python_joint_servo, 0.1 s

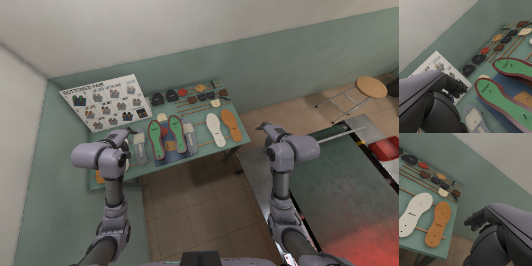R joints 1 15 134 12 -97 10, 430 -310 1065, 0 -1 -100, 100 0 0, 96, tips 15 -12 123, 26 105 124, 5 106 125, -16 106 122, -40 102 103. L joints 1 15 134 13 -97 11, 430 310 1066, 0 0 -100, -100 0 0, 96, tips 15 12 123, 26 -105 124, 5 -106 125, -16 -106 122, -40 -102 103. Torso joints 572. Base. Camera 218 -2 1662, 39 -2 -92, -4 -100 0
right.servo_j([0.020, 0.260, 2.335, 0.206, -1.694, 0.179])
right.gripper.move(0.096)
right.move_thumb(0.015, -0.012, 0.123)
right.move_index(0.026, 0.105, 0.124)
right.move_middle(0.005, 0.106, 0.125)
right.move_ring(-0.016, 0.106, 0.122)
right.move_little(-0.040, 0.102, 0.103)
left.servo_j([0.020, 0.270, 2.336, 0.219, -1.691, 0.187])
left.gripper.move(0.096)
left.move_thumb(0.015, 0.012, 0.123)
left.move_index(0.026, -0.105, 0.124)
left.move_middle(0.005, -0.106, 0.125)
left.move_ring(-0.016, -0.106, 0.122)
left.move_little(-0.040, -0.102, 0.103)
torso.move(0.572)
base.move(0.000, 0.000, 0.000)

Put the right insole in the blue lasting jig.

right.servo_j([0.024, 0.262, 2.339, 0.209, -1.701, 0.181])
left.servo_j([0.025, 0.272, 2.340, 0.221, -1.698, 0.189])
torso.move(0.562)
